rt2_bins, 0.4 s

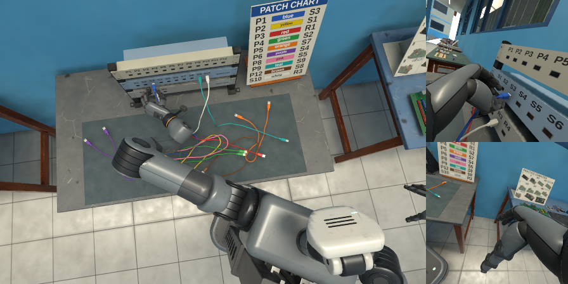R 310 -419 224, -7 29 -95, 98 18 -2, 96, tips 17 -13 122, 29 106 123, 6 107 125, -18 107 121. L 369 657 197, 78 48 -41, 38 -87 -30, 20, tips 17 -29 123, 25 -66 125, 6 -65 125, -13 -41 66. Base. Camera 62 264 1196, 20 8 -98, 37 -93 0

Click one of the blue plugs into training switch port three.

0 128 128 128 128 128 128 0 128 128 128 128 128 128 128 128 128 128 128 128 127 127 128 127 121 131 201 128 128 128 128 128 128 128 128 128 128 128 128 128 128 128
